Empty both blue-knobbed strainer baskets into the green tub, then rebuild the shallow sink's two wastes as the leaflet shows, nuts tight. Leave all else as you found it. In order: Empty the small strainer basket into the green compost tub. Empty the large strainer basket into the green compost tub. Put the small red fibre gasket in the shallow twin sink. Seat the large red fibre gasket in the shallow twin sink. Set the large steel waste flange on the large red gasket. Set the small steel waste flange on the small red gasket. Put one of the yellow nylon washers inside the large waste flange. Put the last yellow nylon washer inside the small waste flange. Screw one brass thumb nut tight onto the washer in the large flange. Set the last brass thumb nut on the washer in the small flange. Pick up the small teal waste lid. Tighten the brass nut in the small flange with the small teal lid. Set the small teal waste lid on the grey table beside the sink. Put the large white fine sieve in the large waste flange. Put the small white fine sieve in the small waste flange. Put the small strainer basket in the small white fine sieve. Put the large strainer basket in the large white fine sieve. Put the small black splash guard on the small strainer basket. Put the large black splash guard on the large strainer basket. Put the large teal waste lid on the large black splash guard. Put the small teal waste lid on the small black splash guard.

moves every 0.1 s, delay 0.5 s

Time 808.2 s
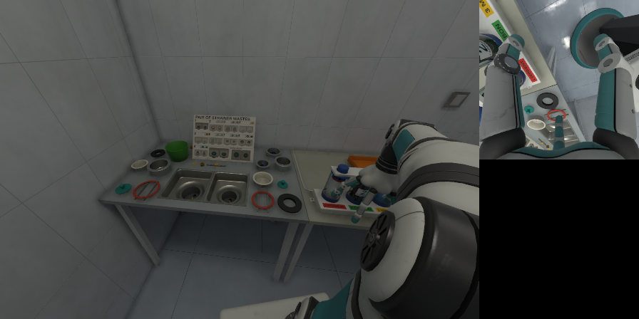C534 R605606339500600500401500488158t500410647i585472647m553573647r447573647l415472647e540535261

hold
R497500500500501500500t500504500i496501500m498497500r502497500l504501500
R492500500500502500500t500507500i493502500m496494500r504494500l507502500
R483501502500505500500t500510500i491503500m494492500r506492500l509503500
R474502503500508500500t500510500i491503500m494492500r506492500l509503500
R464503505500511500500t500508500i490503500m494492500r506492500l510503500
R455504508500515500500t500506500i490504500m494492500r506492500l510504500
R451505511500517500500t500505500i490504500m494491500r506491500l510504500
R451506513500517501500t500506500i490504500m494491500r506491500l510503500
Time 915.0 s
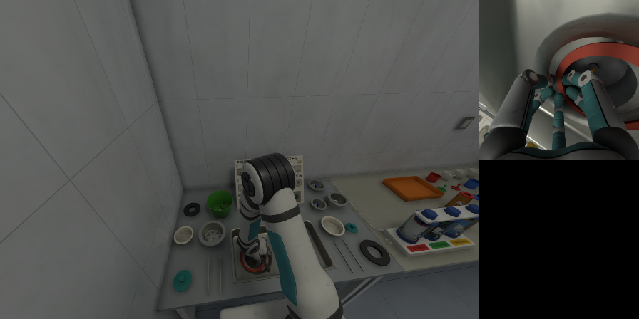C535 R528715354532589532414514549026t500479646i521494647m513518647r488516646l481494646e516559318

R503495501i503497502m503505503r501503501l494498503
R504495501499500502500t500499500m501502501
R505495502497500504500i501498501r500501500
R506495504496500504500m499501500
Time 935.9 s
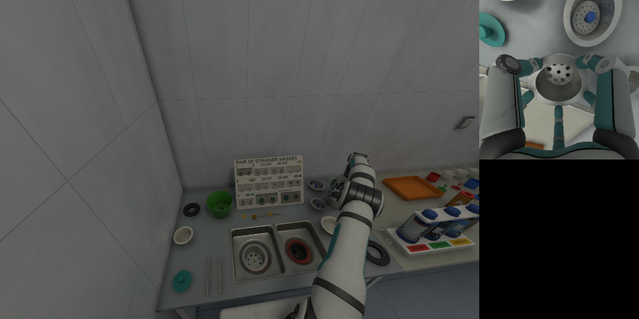C535 R647676413500600500533500594094t500446646i553482646m533544647r466545647l446481647e590593331

R497487497
R492481493
R486478488
R477483480
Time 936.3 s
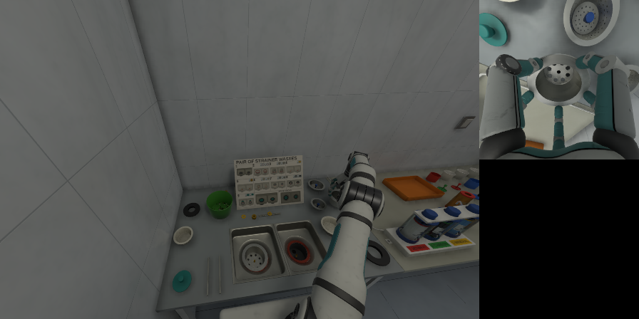C535 R647675413500600500533500594094t500446646i553482646m533544647r466545647l446481647e590593330

R469492473
R464496469
R461498467
R459499465
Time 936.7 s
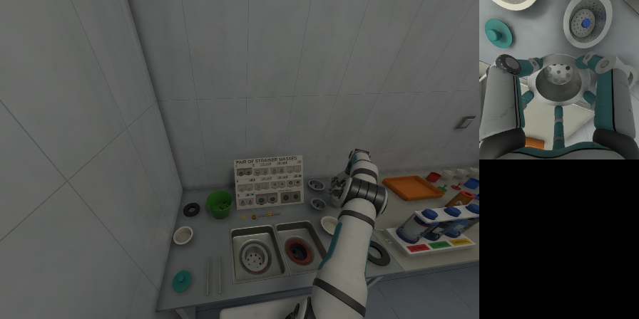C535 R646671411500600500533500594094t500446646i553482646m533544647r466545647l446481647e588589329

R459499465
R459498465
R460499464
R460499465
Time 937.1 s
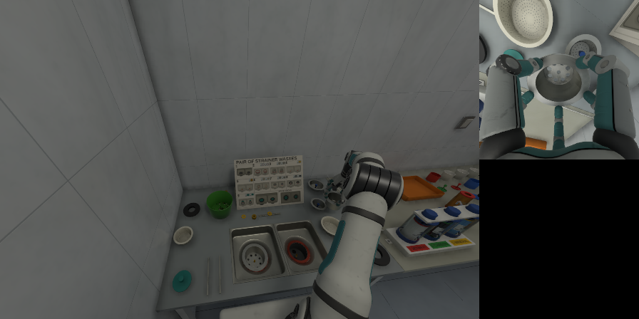C535 R632666400501600501533499594094t500446646i553482646m533544647r466545647l446481647e580569321

R460499465
R460499465
R460499465
R460500466
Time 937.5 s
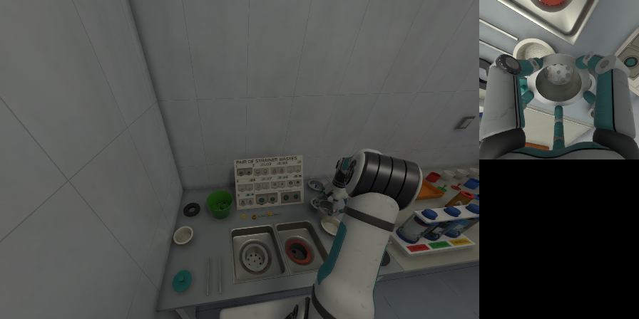C535 R614666385501600501533499594094t500446646i553482646m533544647r466545647l446481647e570554310

R461503466
R466514470
R473528476
R484540485
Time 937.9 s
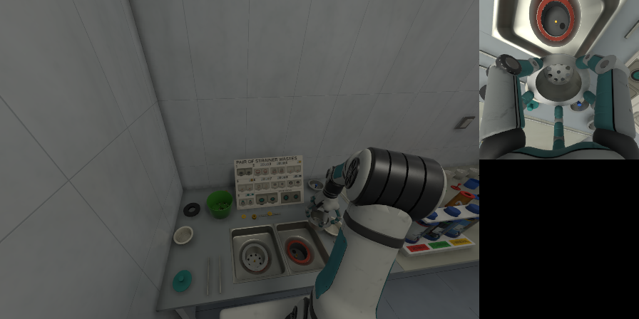C535 R596667369501600501533499594094t500446646i553482646m533544647r466545647l446481647e560544298

R493547493
R498547498
R500542500
R501534499
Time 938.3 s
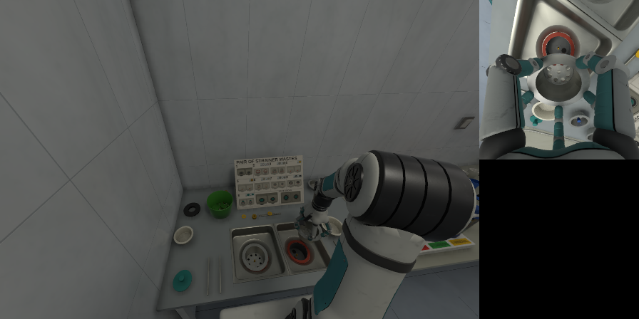C534 R580671356501600501533499594094t500446646i553482646m533544647r466545647l446481647e552539288

R501527499
R500522499
R500518499
R500514499
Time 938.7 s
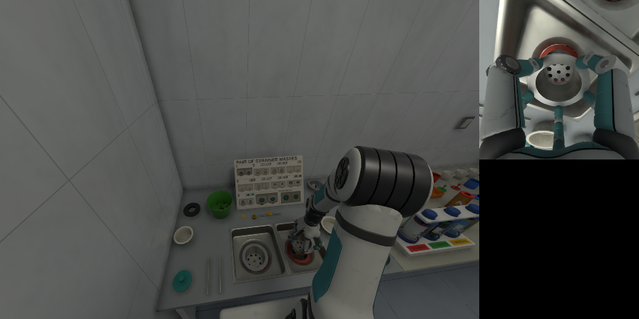C535 R577692353500600500533500594094t500446646i553482646m533544647r466545647l446481647e556543298

R500510499
R500505499
R501501499
hold
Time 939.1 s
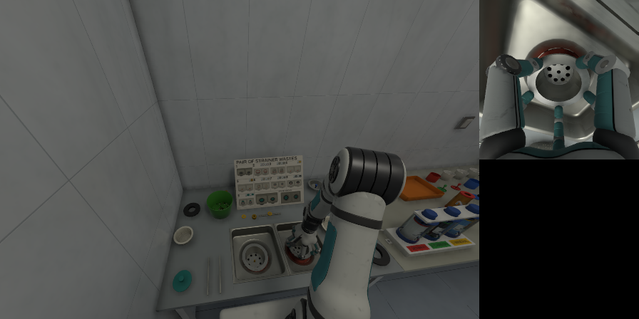C535 R577704353500600500533500594094t500446646i553482646m533544647r466545647l446481647e560550309

R500499499
hold
hold
hold
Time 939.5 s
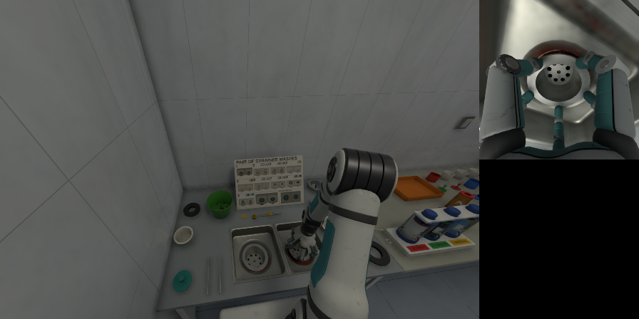C535 R577708353500600500533500594094t500446646i553482646m533544647r466545647l446481647e561553313

hold
hold
R501499499
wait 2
R501502500
R501504500
R500506500
R500508500
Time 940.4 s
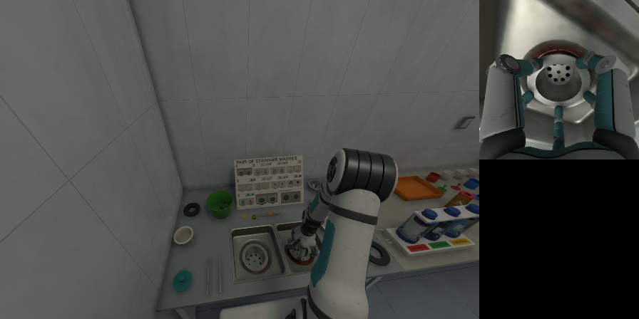C535 R577708353500600500533500594094t500446646i553482646m533544647r466545647l446481647e562553313

R500509500
R500508499
R500504499
hold
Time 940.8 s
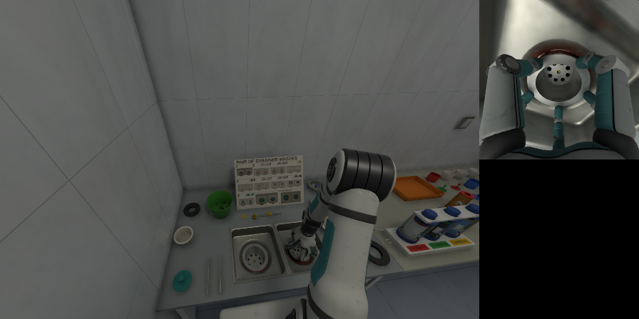C535 R577709353500600500533500594094t500446646i553482646m533544647r466545647l446481647e562554314

hold
R500500499t500503500i492503500m494493499r506494499l509505499
Rt500499500i497502500m497498500r503498500l504503500
Rt500496500i502500500m501502500r500502500l499501500
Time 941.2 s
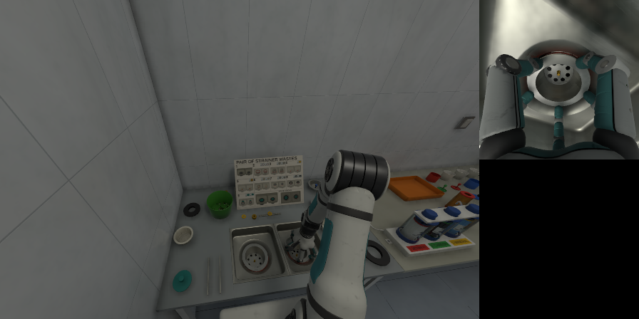C535 R577713354500600500533500594094t500446646i553482646m533544647r467545647l446481647e563556317

Rt500495500i504499500m502504500r498503500l497501500
Ri504499500m502504500r498504500
Ri504499500l496500500
R501499499t500499500i502500500r498503500
Rm501503500
Rt500499500i501500500m501503500r498503500l499499500
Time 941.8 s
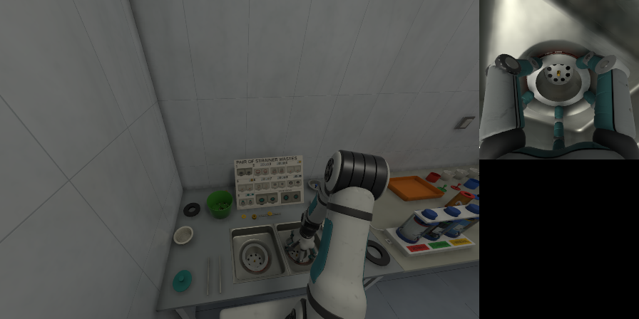C535 R577714354500600500533500594096t500444646i553482646m533545647r467545647l446482647e563557317

hold
Rm502503500
Rt500499500r498503499
hold
Rr497503500
Rt500498500
hold
Rm502503500
R500497499t500498501
R500492499r497503500l500501500
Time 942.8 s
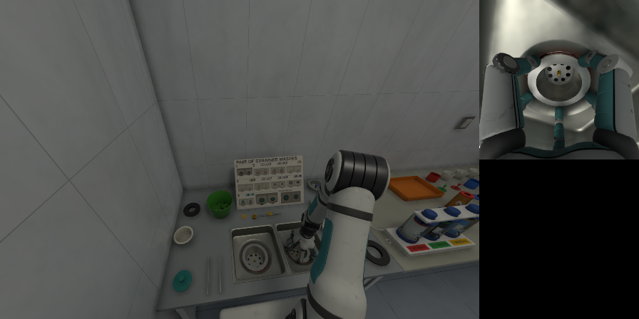C535 R577713354500600500533500594102t500441646i557482646m534548647r466548646l444482647e563557317

R500484499t500500501r499502500l501500500
R500474499500499501500t500501500m499499500r501499500
R498465502500497501500m499498500r502498500
R493458508500496500500t500501499
R485461517500495500500t500502499i497501500m499498500r502498500l503501500
R477470528500493500500t500505500i493502500m497495500r503496500l506502500
R472480535499492500500t500508500i490503500m495493500r505493500l509503500
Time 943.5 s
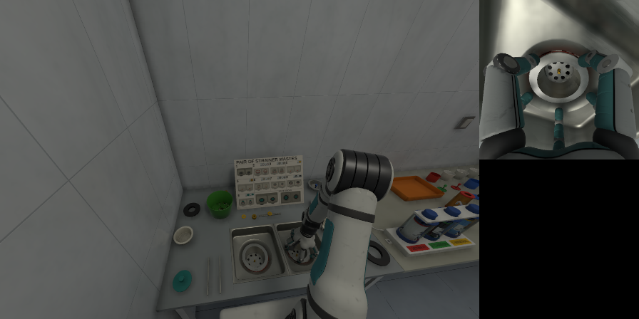C535 R577711353500600500533500594107t500439647i557482646m536550647r463550646l443482647e562554314

R470486537499493500500t500510500i489503500m493491500r506491500l511504500
R469488538500493500500t500511500i489504500m493491500r507491500l511504500
R469488538501492501500t500511500i489504500m493491500r507490500l511504500
R470488537501492501500t500511500i489504500m493490500r507490500l511504500
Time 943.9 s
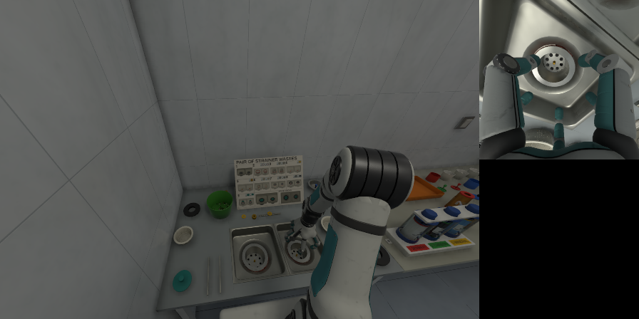C534 R574693358500600501527499596103t500441647i557482646m535548647r465549646l444482647e556546304

R471488536500493500500t500511500i489504500m493490500r507490500l511504500
R474491531500494500500t500511500i488504500m493490500r507491500l512504500
R479494525501495501500t500511500i488504500m493490500r507491500l512504500
R487498516501497501500t500511500i488503500m493490500r507491500l512504500
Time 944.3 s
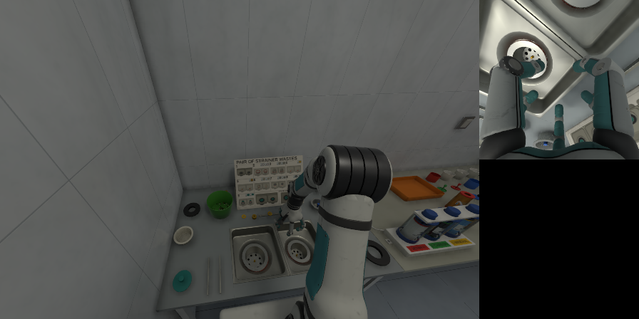C535 R561686374501600500516500599082t500452647i545485647m529540647r471540647l455485647e550547307

R494504508t500505500i495501500m495494500r506491500l506502500
R499506503500499500500t500505500i495501500m497496500r503495500l505501500
Rt500501499i498501499m499499499r501499499l502500499
Rt500505498i493502497m496495497r503496497l507502497
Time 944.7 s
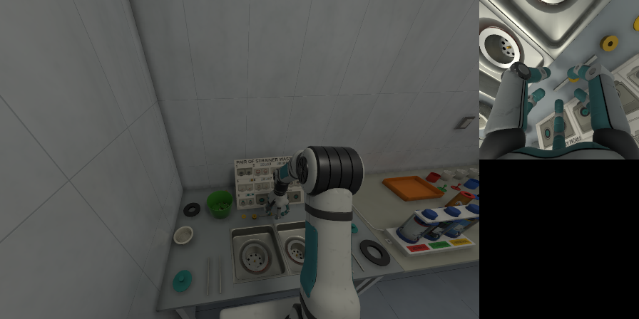C535 R548682390501600499505501600054t500466647i532490647m521528647r479529647l468490647e544551314

Rt500501500i499501500m499498500r501499500l501500500
Rt500501500i498501500m499499500r501499500l502501500
Rt500503499i495502498m497496498r503496498l505502498
Rt500506498i492503496m495493496r505493496l508503496
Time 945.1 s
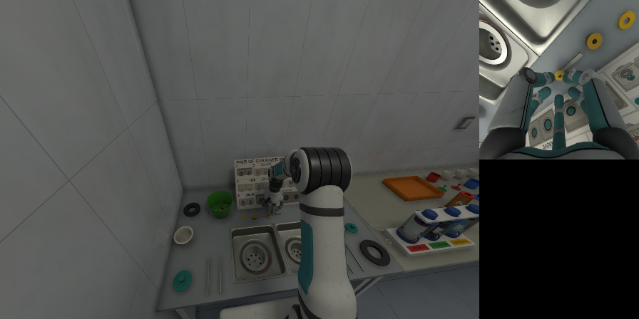C535 R544683395500600500502500600032t500475647i522493647m514520647r486519647l478493647e543554317

Rt500499501i502499501m501501501r499501501l497499501
R500499499t500498502r498503503
Ri506498503m503504503
hold
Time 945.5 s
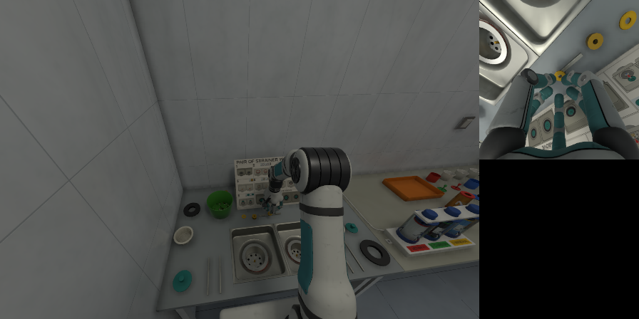C535 R544683395500600500502500600027t500478646i519494646m512517646r488517646l482494646e543554318

hold
hold
hold
hold
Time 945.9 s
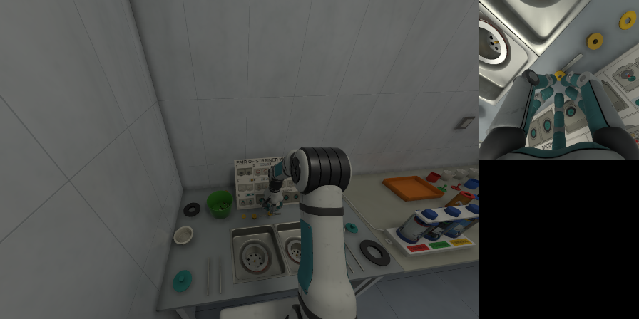C535 R544683395500600500502500600023t500479646i517494646m511515646r489516646l483494646e543554318

hold
R501504499
R501510500
R501516501
R500519500
R500517500
R500511499
R501505499
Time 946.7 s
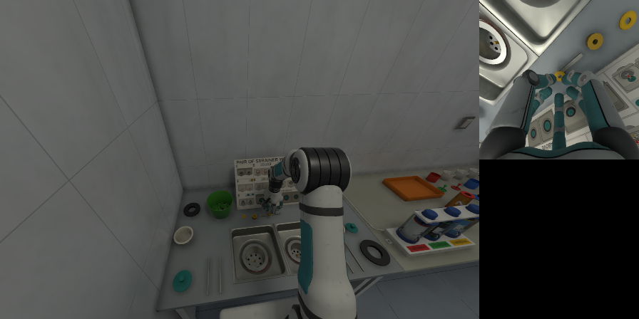C535 R544684395500600500502500600026t500479647i520494647m512517647r488517647l480494647e543554318

hold
hold
Rt500503500i498500500m499498500r501498500l502501500
Rt500506500i495501500m497496500r503495500l505502500
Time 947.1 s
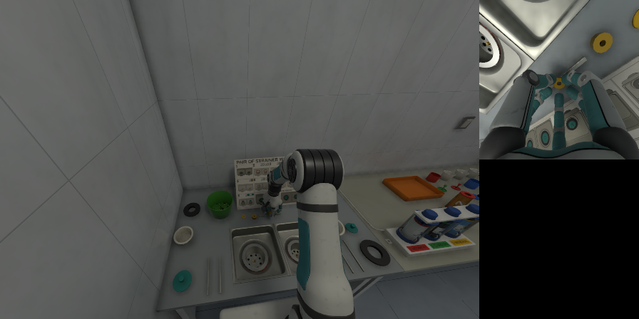C535 R544692395500600499502501600026t500479647i520494647m512517647r488517647l480494647e543558322

Rm497496500
Rt500506500i495502500m497495500r504495500l505502500
Ri495502500m496495500r501499500l505501500
Rt500500499i500500499m496495500l505501500
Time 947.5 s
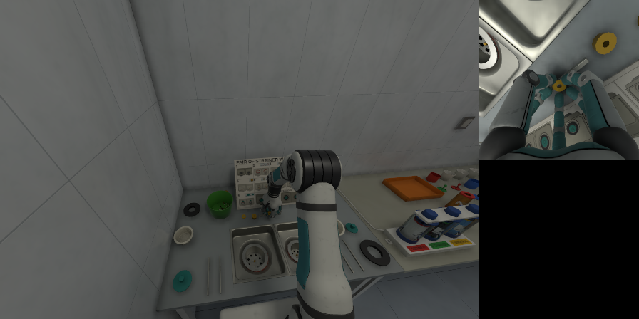C535 R544693395500600500502500600026t500479647i520494647m512517647r488517647l480494647e543558323

Rt500503498i497501498m497497497r503496497l503501498
Ri496501497m497496496l503501497
Ri497501499r503496498
hold
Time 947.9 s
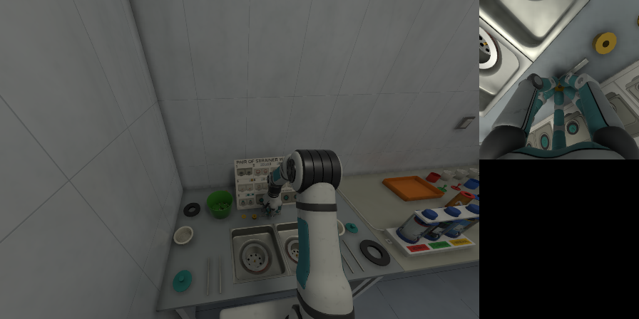C535 R544693395500600500502500600015t500486647i515495647m510513647r491513648l485496647e543558323

hold
R500497499
R500493499
R501490499
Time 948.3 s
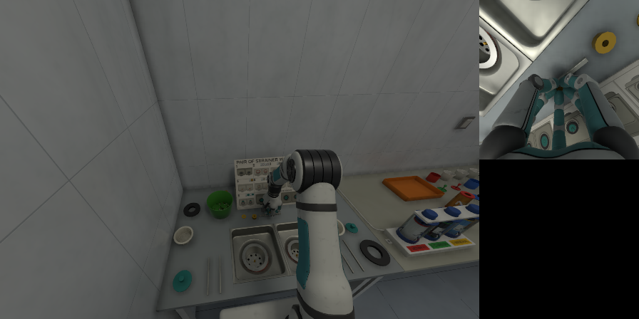C535 R544693396500600500502500600012t500487646i514495646m509512647r492511646l487496646e543558323

R501490499
hold
hold
hold
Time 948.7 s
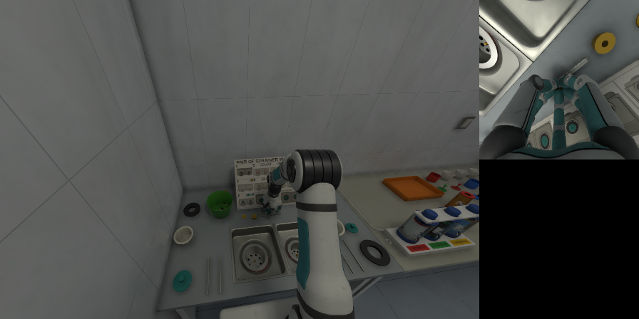C535 R544692395500600500502500600008t500488646i513496646m508511646r494509645l486496646e543558323

R499497497
R498495492500499500500
R494497484500498500500
R489499476500497500500
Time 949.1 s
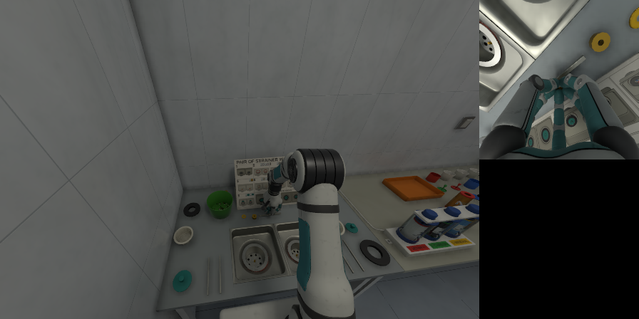C535 R544689395500600500502500600008t500488646i513496646m508511646r494509645l486496646e543557321

R484500468500495501500
R481501461500494501500
R480501457500494500500
R479501456500494500500
R479501456500494500500
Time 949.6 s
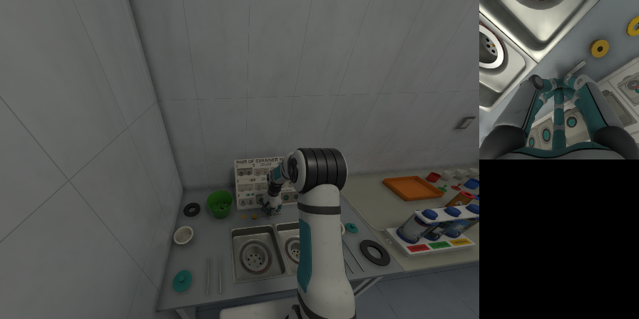C535 R543688392500600500500500600008t500488646i513496646m508511646r494509645l486496646e542555319

R479502456500494500500
R480506457500494501500
R482512460500494501500
R486523468499494500500
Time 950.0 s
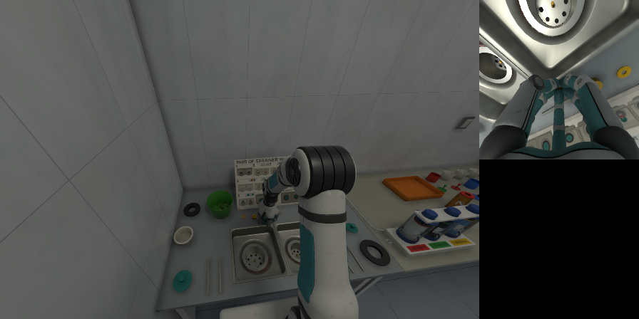C535 R535689378500600500493500600008t500488646i513496646m508511646r494509645l486496646e539548310

R490533477499495500500
R495534488500497501500
R499529496500498501500
R501521499
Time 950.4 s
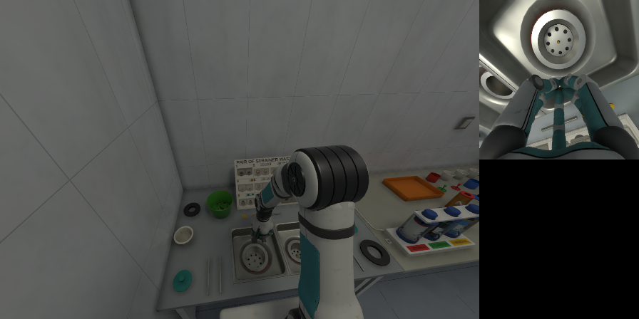C535 R525691357500600501483499598008t500488646i513496646m508511646r494509645l486496646e535543301

R501512499
R501504499
hold
hold
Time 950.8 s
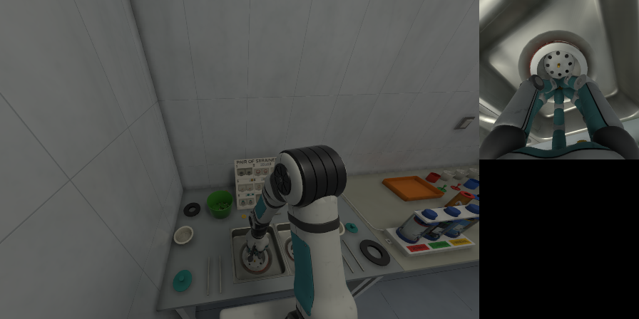C535 R520703347500600500475500597008t500488646i513496646m508511646r494509645l486496646e531547307

hold
hold
hold
hold
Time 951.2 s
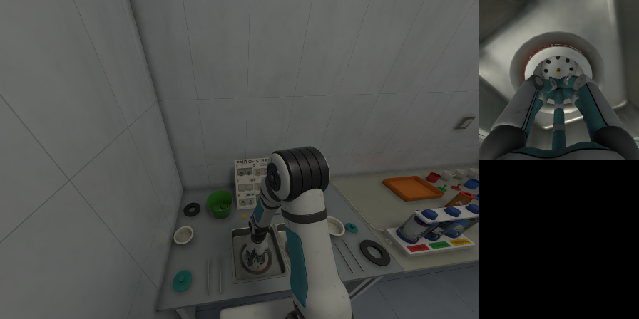C535 R520710346500600500475500597008t500488646i513496646m508511646r494509645l486496646e529551313

R502500500
hold
R501499499
hold
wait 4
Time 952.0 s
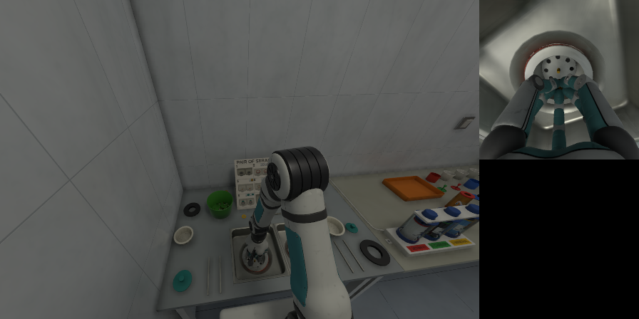C535 R520710347500600500475500597008t500488646i513496646m508511646r494509645l486496646e529552313

R501504499
R501509498
R501515498
R501519499
R501520499
R501517499
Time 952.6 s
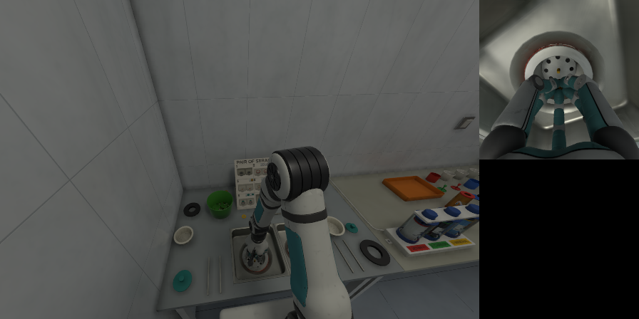C535 R520710347500600500475500597008t500488646i513496646m508511646r494509645l486496646e529551313

R501512500
R501508499
R501504499
hold
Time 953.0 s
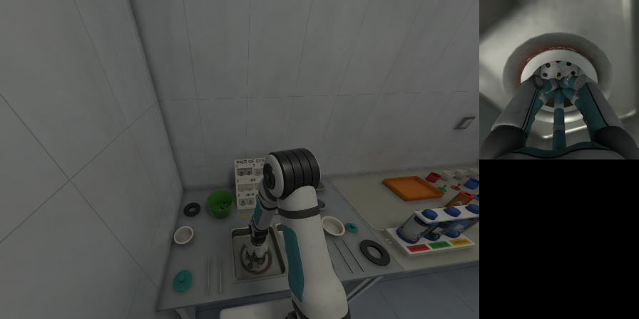C535 R520715346500600500475500597008t500488646i513496646m508511646r494509645l486496646e528556319

hold
Rm498498499l503501499
Rt500499500i499501499m499499499r499501500l502500499
Rt500497501i501500500m501501500r498503501l500499500
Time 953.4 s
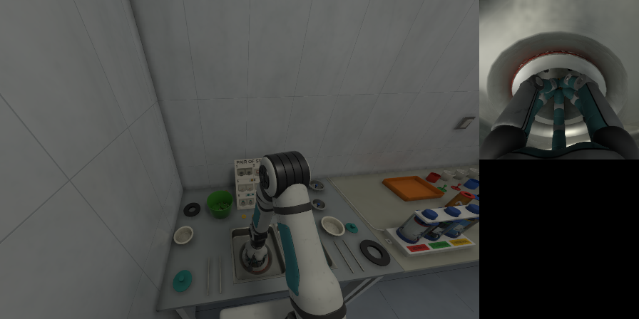C535 R520723346500600500475500597008t500488646i513496646m508511646r494509645l486496646e526561324

Rt500496501i502499500m502502500r497504501l498499500
Rr497504501
Rt500498500i502499500
Ri503499501
Rl497500501
